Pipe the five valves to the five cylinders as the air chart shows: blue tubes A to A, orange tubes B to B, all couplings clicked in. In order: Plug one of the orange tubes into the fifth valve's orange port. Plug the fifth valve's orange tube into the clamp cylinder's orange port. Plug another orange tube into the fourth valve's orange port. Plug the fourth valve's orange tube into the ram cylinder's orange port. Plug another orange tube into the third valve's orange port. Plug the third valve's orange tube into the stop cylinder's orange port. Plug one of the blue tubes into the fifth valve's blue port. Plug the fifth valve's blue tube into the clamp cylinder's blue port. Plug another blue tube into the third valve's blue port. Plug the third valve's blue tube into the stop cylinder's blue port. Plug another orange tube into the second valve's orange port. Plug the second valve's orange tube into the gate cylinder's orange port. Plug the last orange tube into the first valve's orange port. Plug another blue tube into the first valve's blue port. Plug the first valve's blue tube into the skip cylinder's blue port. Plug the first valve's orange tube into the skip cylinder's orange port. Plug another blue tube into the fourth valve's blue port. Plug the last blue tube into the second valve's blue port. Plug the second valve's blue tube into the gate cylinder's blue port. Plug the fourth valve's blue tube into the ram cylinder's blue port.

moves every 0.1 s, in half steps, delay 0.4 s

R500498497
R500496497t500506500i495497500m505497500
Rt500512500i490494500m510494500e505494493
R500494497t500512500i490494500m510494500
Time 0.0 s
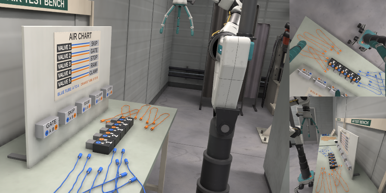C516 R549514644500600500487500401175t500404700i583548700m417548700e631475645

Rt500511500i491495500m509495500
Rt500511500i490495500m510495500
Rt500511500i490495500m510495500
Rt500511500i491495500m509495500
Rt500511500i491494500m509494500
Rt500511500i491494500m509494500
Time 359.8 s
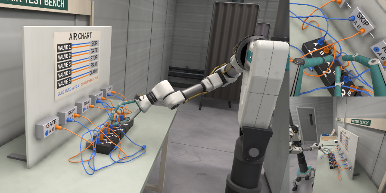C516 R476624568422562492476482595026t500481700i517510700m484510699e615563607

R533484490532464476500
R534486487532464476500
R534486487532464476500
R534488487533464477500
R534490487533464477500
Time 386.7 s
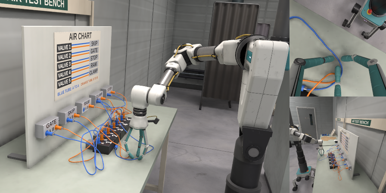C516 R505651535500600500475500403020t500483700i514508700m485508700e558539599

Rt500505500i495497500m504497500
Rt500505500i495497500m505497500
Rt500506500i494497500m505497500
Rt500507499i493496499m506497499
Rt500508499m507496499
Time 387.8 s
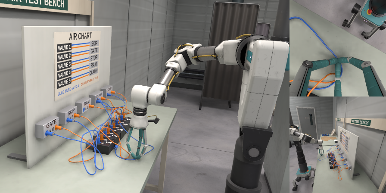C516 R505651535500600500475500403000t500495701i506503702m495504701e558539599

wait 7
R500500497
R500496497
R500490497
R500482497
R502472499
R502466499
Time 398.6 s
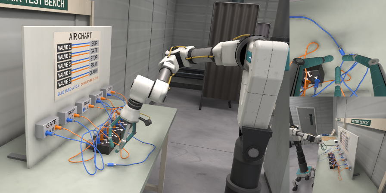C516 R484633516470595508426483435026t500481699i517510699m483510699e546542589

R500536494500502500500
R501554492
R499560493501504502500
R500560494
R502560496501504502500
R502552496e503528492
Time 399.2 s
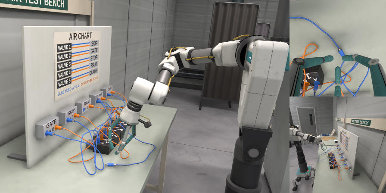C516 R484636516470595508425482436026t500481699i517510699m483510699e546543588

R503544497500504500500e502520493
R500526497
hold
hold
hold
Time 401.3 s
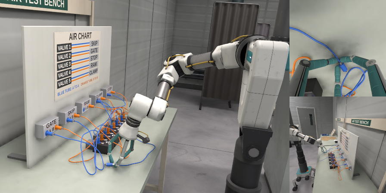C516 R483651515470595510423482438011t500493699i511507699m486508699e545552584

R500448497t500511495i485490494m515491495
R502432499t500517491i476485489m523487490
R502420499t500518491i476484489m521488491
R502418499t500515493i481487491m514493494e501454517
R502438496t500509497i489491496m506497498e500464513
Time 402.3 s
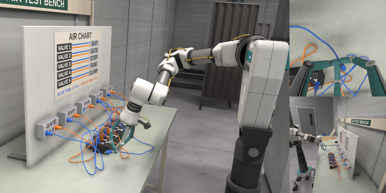C516 R483634515470595509423482438000t500500699i508507699m493503697e545544587

hold
hold
hold
hold
R501470502501502502500
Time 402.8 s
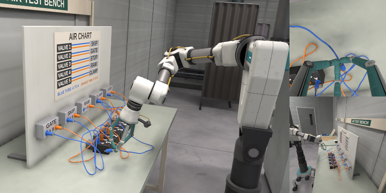C516 R483633515470595510423482438000t500500699i508507699m492503697e545543587

R502440506503502503500
R501406520505504506500
R501390536506506508500
R497384555508506506500e531432539
R494384573508508506500e545432546
R486392588508508506500e550432547
R478402600508508506500
R464420609508508506500
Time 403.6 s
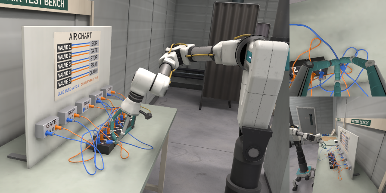C516 R483622518468594512423481439000t500500699i508507699m492503697e546538590

R453434614508508506500
R442454617509508508500
R434474620509508508500
R428500616509508508500e526500515
R426524613509506508500
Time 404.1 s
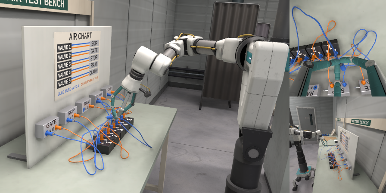C516 R479602536464592518421480442000t500500699i508507699m492503697e555525598

R428550606509506508500
R432568600509506508500t500510496i487491495m509496497
R440580596509508508500t500512495i485489494m512494496
R447582592508508509500t500514494i483488492m514493494
R457574589508506509500t500516493i480487491m516492493
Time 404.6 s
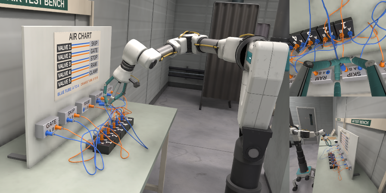C516 R466598560462589524419480446000t500500699i508507699m492503697e562524602

R467560581506504508500t500518492i478485490m518491492e506528500
R477542569t500519491i477485488m519490491e507516502
R486528557t500513494i484489493m512494495
R491516536t500508497i490492496m506498498
R497506518501500502500
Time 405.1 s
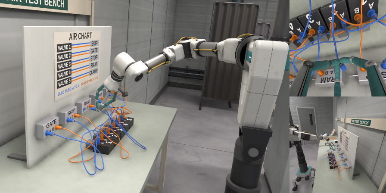C516 R454613580459586531417479449000t500500699i508506699m493503697e561531602

hold
R502498499
hold
hold
R495494497
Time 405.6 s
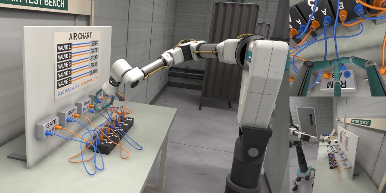C516 R450619591458584533417478449000t500500699i508506699m492503697e562533602

R486492493501502502500
R481490493
R478492493
R482494497500502500500
R483494501
R484496500
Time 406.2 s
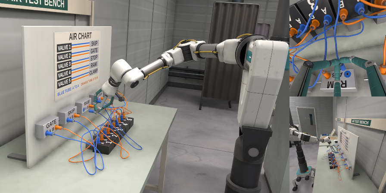C516 R449619591457584533417478449000t500500699i508506699m492503697e561533602

R484496500
hold
hold
hold
Rt500511495i487491494m508497497
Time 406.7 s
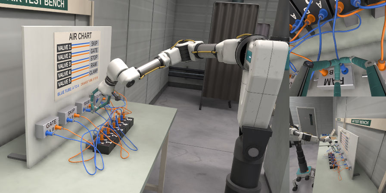C516 R445618591458584534416478450000t500500699i508506699m492503697e558534599

Rt500513494i485490493m511496496
Rt500515494i482488492m513495495
Rt500517493i480487491m515493494
R499496498t500519491i477485489m518491492
R492494499
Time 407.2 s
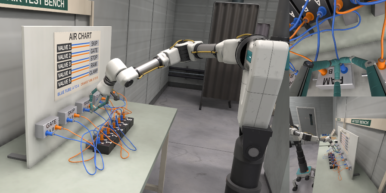C516 R444618591458584534416478450000t500500699i508506699m494502697e557534599

R483492501
R477490501
R476490502t500514494i483489492m511496496
R479490500t500510497i490493496m505501499
Rt500508497i492495497m502503500
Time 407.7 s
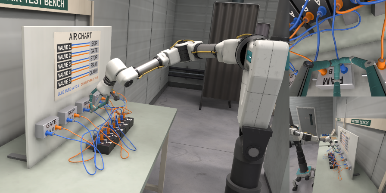C516 R444618591458584534416478450000t500500699i508506699m495500696e557534599

R487494500
Rt500509497
hold
hold
R499496498
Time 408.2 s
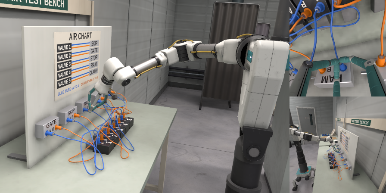C516 R441618591458584534416478450000t500498700i509504699m494500697e555534597

R503498497
R507498496
R507498496
R507498496
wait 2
Rt500509496i489494496m506498498
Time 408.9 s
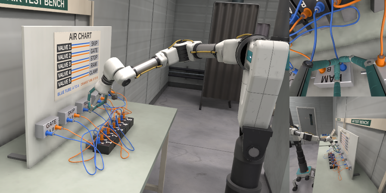C516 R442618591458584534416478450001t500498700i510504700m493502697e555534598

Rt500510496i488493495m507497498
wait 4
R503496495
hold
hold
Rt500509496
Rt500502498i493495497m503499499
Rt500490499i502500499m496503501
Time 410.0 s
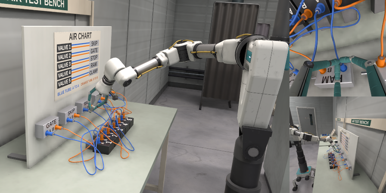C516 R442618591458584534416478450000t500500700i509506699m492503698e556534598

Rt500482500i507504500m491506502
Rt500482501i508505500
Rt500488501m494504501
Rt500497500i502501500m496504501
Rm499501500
Rt500501500
Rt500501500
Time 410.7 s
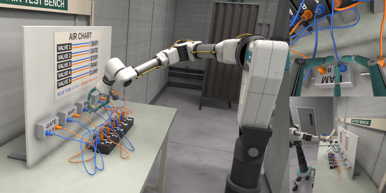C516 R443618591458584534416478450024t500481700i516509699m485508699e556534598

R503494497
R508482494
R518468487e515482511
R534450481e527474519
R550438476e538468526
R569428470497500497500e547468531
R585426464494500492500e554466533
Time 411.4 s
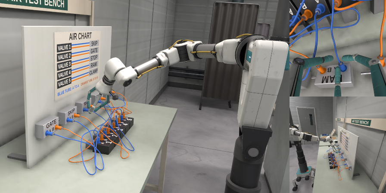C516 R443617591458584534416478450027t500480700i517510699m483510699e557534598

R598426461490500488500e557462533
R607430462487500482500
R611436461486500480500
R614440464485500479500
R616444464483500477500
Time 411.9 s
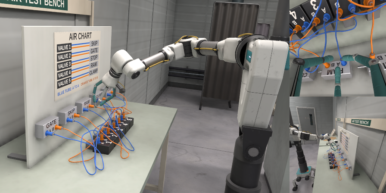C516 R452606587458585533416478450026t500480700i517510699m483510699e563528603

R619450464483500477500
R615454465483500477500e561474519
R611460466483500477500e560476518
R596466471486502480500
R581474475489502483500
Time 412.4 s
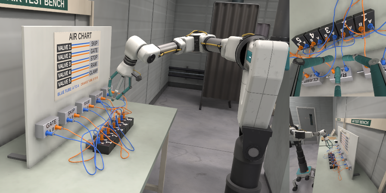C516 R474595579468591525414483452026t500480700i517510699m483510699e575522609

R554484483492500488500
R529490488
hold
hold
hold
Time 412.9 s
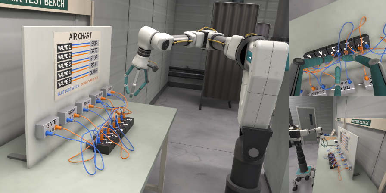C516 R495588573480597515412489454026t500480700i517510699m483510699e586517612

hold
hold
hold
hold
hold
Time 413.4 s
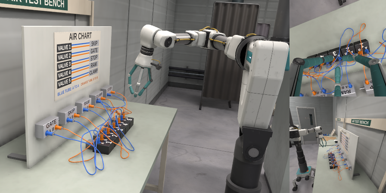C516 R499587572483598513412491453026t500480700i517510699m483510699e588517613

hold
hold
hold
hold
hold
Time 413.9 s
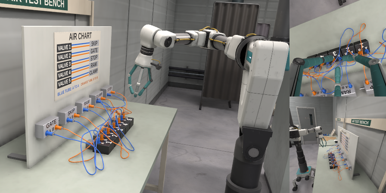C516 R499587572483598513412491453026t500480700i517510699m483510699e587517613

done
